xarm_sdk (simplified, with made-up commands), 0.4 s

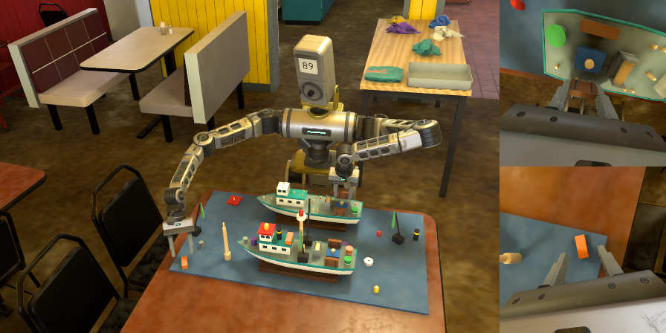R 630 -414 53, 45 22 -86, 44 -90 0, 56. L 258 131 121, -17 0 -99, 0 -100 0, 45. Base. Camera 1723 229 1212, -80 -26 -55, -27 96 -6
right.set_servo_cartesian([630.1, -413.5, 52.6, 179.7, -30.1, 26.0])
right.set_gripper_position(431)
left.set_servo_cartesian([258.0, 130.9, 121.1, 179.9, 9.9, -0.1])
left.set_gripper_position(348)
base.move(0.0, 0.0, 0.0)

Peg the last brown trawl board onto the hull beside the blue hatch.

right.set_servo_cartesian([629.9, -413.2, 52.7, 179.8, -30.1, 25.9])
left.set_servo_cartesian([257.6, 130.8, 110.1, 179.9, 9.7, 0.3])
left.set_gripper_position(271)
base.move(-0.1, 0.0, 0.0)
